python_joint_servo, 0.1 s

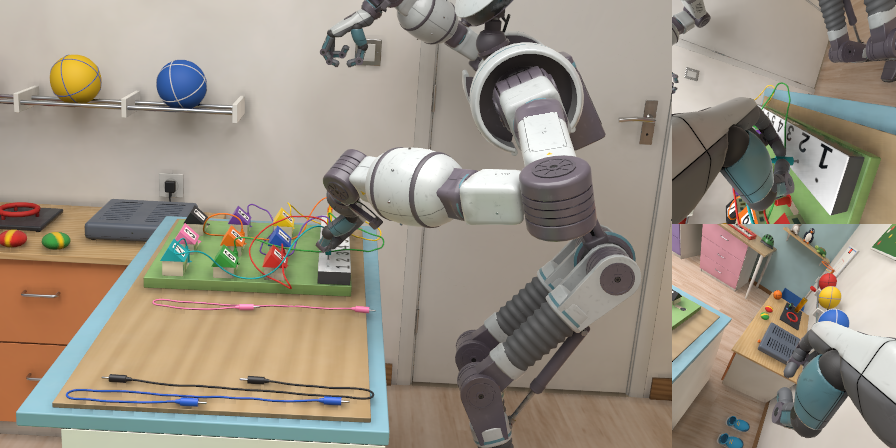R joints 157 94 -96 129 87 -85 34, 525 -450 401, 0 1 -100, 100 0 0, 8, tips 24 39 134, 26 79 135, 9 55 93. L joints 3 79 11 133 108 -49 -98, 485 283 90, 51 -20 -84, 37 93 0, 0, tips 24 -45 133, 27 -72 136, 9 -55 79. Torso joints 406. Base. Camera 322 2113 688, 8 -96 -28, -99 -9 5
right.servo_j([2.740, 1.645, -1.681, 2.243, 1.512, -1.489, 0.601])
right.gripper.move(0.008)
right.move_thumb(0.024, 0.039, 0.134)
right.move_index(0.026, 0.079, 0.135)
right.move_middle(0.009, 0.055, 0.093)
left.servo_j([0.049, 1.378, 0.201, 2.313, 1.877, -0.861, -1.715])
left.gripper.move(0.000)
left.move_thumb(0.024, -0.045, 0.133)
left.move_index(0.027, -0.072, 0.136)
left.move_middle(0.009, -0.055, 0.079)
torso.move(0.406)
base.move(0.000, 0.000, 0.000)

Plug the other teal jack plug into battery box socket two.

right.servo_j([2.738, 1.645, -1.683, 2.243, 1.510, -1.487, 0.601])
right.move_thumb(0.024, 0.038, 0.133)
right.move_index(0.026, 0.078, 0.136)
right.move_middle(0.009, 0.054, 0.093)
left.servo_j([0.037, 1.372, 0.210, 2.313, 1.873, -0.865, -1.718])
left.move_thumb(0.026, -0.053, 0.130)
left.move_index(0.028, -0.064, 0.132)
left.move_middle(0.009, -0.055, 0.080)
torso.move(0.407)
